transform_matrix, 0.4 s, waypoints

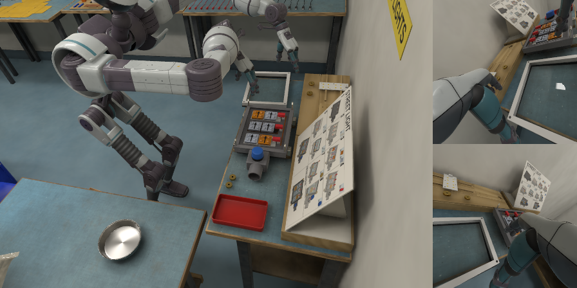R 554 212 921, 3 -2 -100, 81 -59 3, 119, tips 21 -14 152, 34 129 154, 9 130 154. L 686 461 890, 3 -2 -100, -81 59 -4, 85, tips 21 14 152, 22 -129 153, 8 -54 93. Base. Camera 995 -906 1769, -35 61 -71, 91 39 -12
right matrix: 0.590 0.807 0.025 0.554 0.808 -0.589 -0.021 0.212 -0.002 0.033 -0.999 0.921; gripper: 0.119; thumb: 0.021 -0.014 0.152; index: 0.034 0.129 0.154; middle: 0.009 0.130 0.154
left matrix: -0.591 -0.806 0.034 0.686 -0.807 0.590 -0.024 0.461 -0.001 -0.041 -0.999 0.890; gripper: 0.085; thumb: 0.021 0.014 0.152; index: 0.022 -0.129 0.153; middle: 0.008 -0.054 0.093
base: 0.000 0.000 0.000

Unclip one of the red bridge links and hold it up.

right matrix: 0.632 0.775 0.024 0.557 0.775 -0.631 -0.022 0.209 -0.002 0.032 -0.999 0.938; gripper: 0.108; thumb: 0.021 -0.005 0.153; index: 0.034 0.119 0.154; middle: 0.009 0.121 0.154
left matrix: -0.703 -0.710 0.029 0.686 -0.711 0.703 -0.024 0.459 -0.004 -0.037 -0.999 0.926; gripper: 0.066; thumb: 0.021 -0.001 0.153; index: 0.022 -0.113 0.155
